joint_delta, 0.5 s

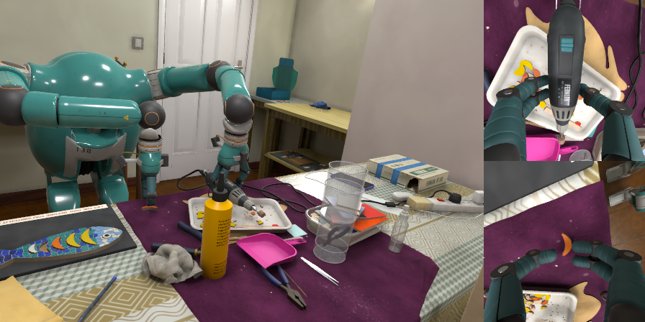R joints 116 32 -75 81 88 -89 -89, 535 38 26, 2 1 -100, -96 29 -1, 20, tips 0 -19 129, 12 18 130, -12 18 130. L joints 132 47 -110 53 -62 90 126, 639 223 75, -16 11 -98, -13 98 13, 39, tips 0 28 145, 12 -29 147, -12 -28 146. Torso joints 334. Base. Camera 1338 -272 450, -76 57 -32, 57 82 11

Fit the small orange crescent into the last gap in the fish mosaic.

R482498493511485513521501t500500500i500500500m500500500 L473496500495496495465485t500468486i500528491m500526491 B500500500
